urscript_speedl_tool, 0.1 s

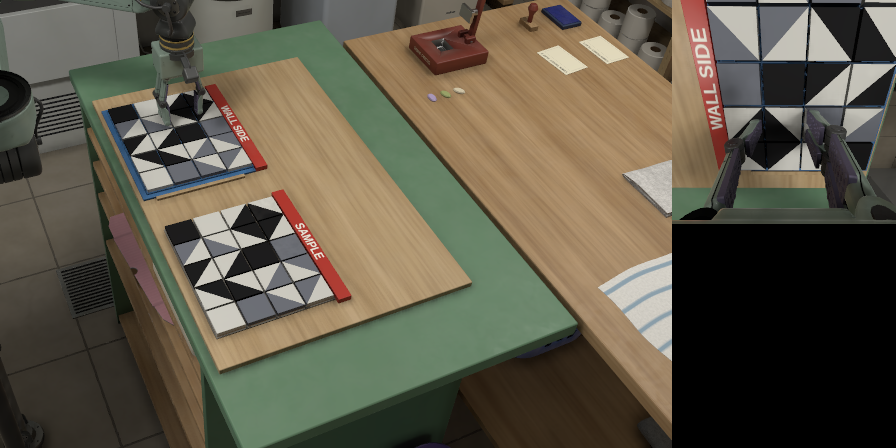R -227 1032 1336, 0 100 -1, -90 0 -45, 56. Base. Camera 1081, 5 70 71, 100 -8 0

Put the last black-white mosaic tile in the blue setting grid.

speedl(in_tool([0.056, 0.007, -0.151, -0.02, -0.08, 0.00]), a=5)
rq_move(50)
set_base([0.000, 0.000, 0.00])
